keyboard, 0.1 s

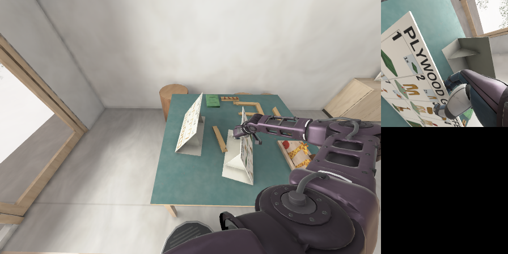R 296 581 445, 54 77 33, -84 48 25, 29, tips 13 18 104, 20 59 105, 5 59 105, -8 34 55, -18 32 50. Base. Head -24 48. Camera 1632, 0 75 67, 100 0 0

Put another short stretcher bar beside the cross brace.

> x8 thumb 0 2 0 index 0 -2 0 middle 0 -2 0
